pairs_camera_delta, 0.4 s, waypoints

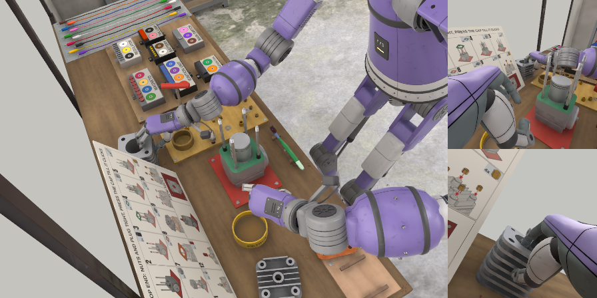R -219 -7 1082, -43 61 66, -89 -14 -44, 23, tips 15 29 124, 23 67 125, 6 66 125, -10 41 60. L 101 95 835, 10 -5 99, 98 19 -9, 16, tips 17 -25 107, 17 -69 107, 6 -44 74, -10 -41 66. Base. Camera 891, -11 -59 -80

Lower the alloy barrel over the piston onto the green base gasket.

R: position x=-1 y=-7 z=-8 rotation rx=+0.0 ry=-0.3 rz=+0.2 grip=-15 thumb thumb_x=+3 thumb_y=+30 thumb_z=-13 index index_x=-2 index_y=-16 index_z=-5 middle middle_x=-1 middle_y=-16 middle_z=-8 ring ring_x=+0 ring_y=+2 ring_z=-4 | L: position x=+0 y=+0 z=+0 grip=+1 thumb thumb_x=+0 thumb_y=+0 thumb_z=+0 index index_x=+0 index_y=+0 index_z=+0 middle middle_x=+0 middle_y=+0 middle_z=-1 ring ring_x=-1 ring_y=+0 ring_z=+1 | base forward=+0 left=+0 turn_left=+0.0
